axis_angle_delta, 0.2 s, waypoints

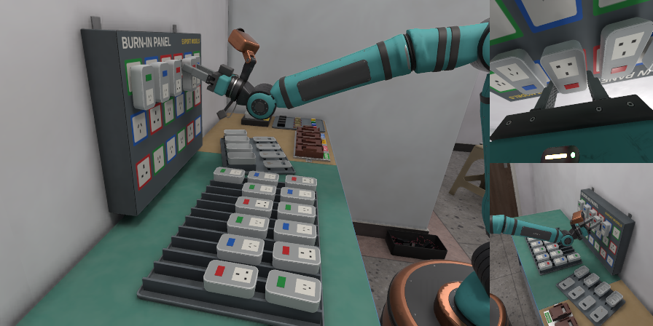R 848 -470 348, 85 -39 36, 41 91 0, 53. Camera 927 427 437, -24 -89 -39, -97 25 4

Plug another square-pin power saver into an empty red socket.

position: 2.4 -0.9 0.0; rotation: -0.13 0.73 0.67 0.2; gripper: 4.7
